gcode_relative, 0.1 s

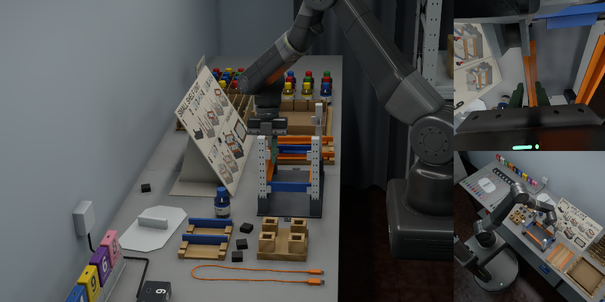R 498 -252 107, 1 22 -98, -100 -1 -1, 24. Base. Camera 283 1454 936, 17 -89 -42, -98 -17 -5

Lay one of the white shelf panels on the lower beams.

G91 G1 X0.7 Y1.4 Z9.6 A-0.1 B-0.1 C0.8 S44.1
